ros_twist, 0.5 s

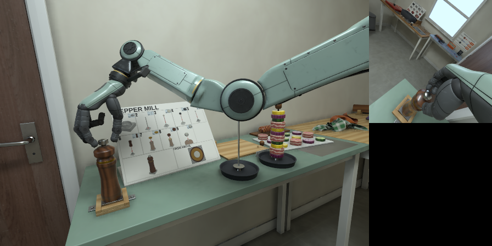R 812 132 202, 0 0 -100, 55 83 0, 34, tips 20 30 148, 31 83 150, 8 83 150, -13 48 79. Base. Camera 404 488 325, 40 -90 -19, -92 -39 -6

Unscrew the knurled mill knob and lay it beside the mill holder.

twist: {linear: {x: -0.002, y: 0.002, z: 0.002}, angular: {x: 0.00, y: 0.00, z: -1.47}}
gripper: {position: 0.034}
thumb: {thumb_x: 0.000, thumb_y: 0.000, thumb_z: 0.000}
index: {index_x: 0.000, index_y: 0.000, index_z: 0.000}
middle: {middle_x: 0.000, middle_y: 0.000, middle_z: 0.000}
ring: {ring_x: 0.000, ring_y: 0.000, ring_z: 0.000}
cmd_vel: {linear: {x: 0.000, y: 0.000}, angular: {z: 0.000}}
